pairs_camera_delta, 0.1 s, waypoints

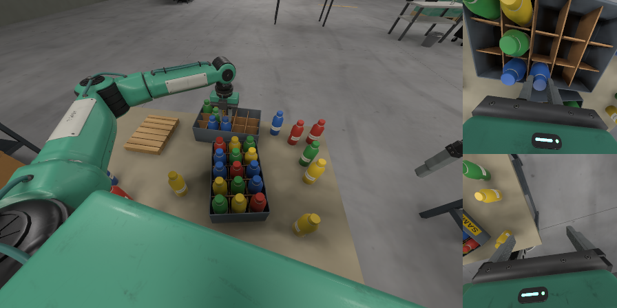R 482 52 330, 0 62 78, 95 24 -19, 110. L -26 -161 699, 1 62 78, 98 13 -12, 28. Base. Head 18 51. Camera 589, 0 -62 -78

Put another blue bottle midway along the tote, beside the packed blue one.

R: position x=+1 y=+0 z=+0 | L: position x=+0 y=+3 z=+4 rotation rx=+0.3 ry=-0.6 rz=+0.3 grip=+20 | base forward=+0 left=-1 turn_left=+0.0 | head pan=-0.2 tilt=+0.0
